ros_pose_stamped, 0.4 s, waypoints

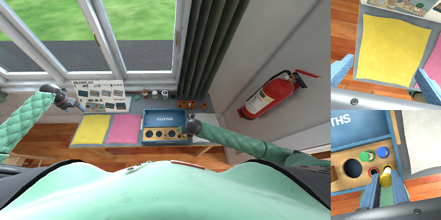R 421 -151 153, 26 0 -97, 1 -100 0, 19. L 563 665 212, 0 0 -100, 0 -100 0, 110. Base. Head 0 57. Camera 127 3 902, 54 0 -84, 0 -100 0
right_pose: {position: {x: 0.4211, y: -0.1509, z: 0.1529}, orientation: {x: -0.991, y: -0.006, z: -0.131, w: 0.000}}
right_gripper: {position: 0.0192}
left_pose: {position: {x: 0.5627, y: 0.6647, z: 0.2124}, orientation: {x: 1.000, y: 0.000, z: -0.001, w: 0.001}}
left_gripper: {position: 0.1100}
base: {forward: 0.0000, left: 0.0000, turn_left: 0.000}
head: {pan: -0.001, tilt: 0.999}

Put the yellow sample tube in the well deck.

right_pose: {position: {x: 0.4218, y: -0.1495, z: 0.1444}, orientation: {x: -0.991, y: -0.006, z: -0.131, w: 0.001}}
right_gripper: {position: 0.0133}
left_pose: {position: {x: 0.5626, y: 0.6647, z: 0.2126}, orientation: {x: 1.000, y: 0.000, z: -0.001, w: 0.000}}
base: {forward: 0.0000, left: -0.0001, turn_left: 0.000}
head: {pan: 0.000, tilt: 0.999}
